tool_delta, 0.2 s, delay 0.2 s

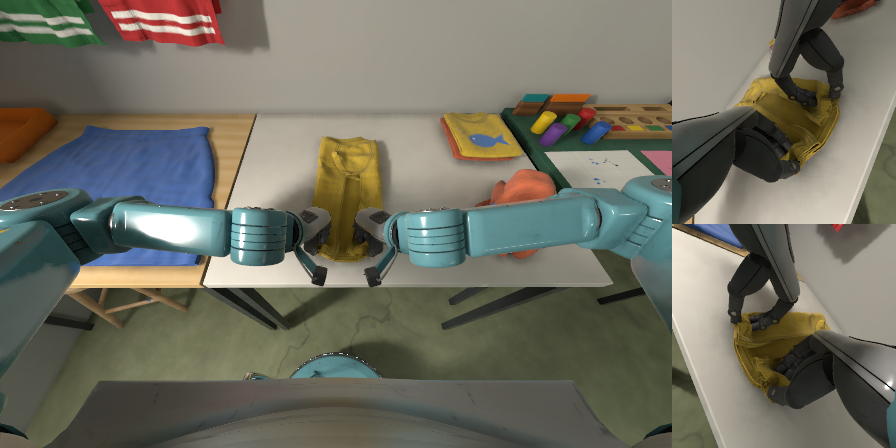R 67 445 232, 0 100 1, -42 -1 91, 20, tips 15 28 124, 21 63 125, 4 63 125. L -40 445 233, 0 100 0, -42 0 -91, 16, tips 15 -31 125, 21 -62 126, 4 -61 125. Base. Head 0 57. Camera 1242, 0 84 54, 100 0 0

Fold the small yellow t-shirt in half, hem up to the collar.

R499506502500500500487t501507500i500493501m500494501 L500494502499500500484t500491499i500509500m500508500 E499500
